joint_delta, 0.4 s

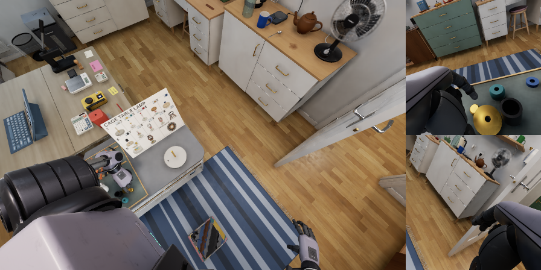R joints -20 30 97 59 -31 -36, 387 -375 157, 21 12 -97, 91 34 23, 96, tips 15 -12 123, 26 106 124, 5 106 125, -16 106 122, -40 102 103. L joints -44 38 79 85 -65 -116, -69 422 60, -29 -2 -96, -9 100 1, 39, tips 15 -9 124, 24 -84 126, 5 -44 74, -11 -40 66, -27 -38 59. Torso joints 639. Base. Head 44 67. Camera 202 40 1008, 28 27 -92, 69 -72 0

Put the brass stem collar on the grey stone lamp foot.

R500500500500500500500t500500500i500500500m500500500r500500500l500500500 L496477543389455412500t500499500i500500500m500500500r500500500l500500500 B500500500
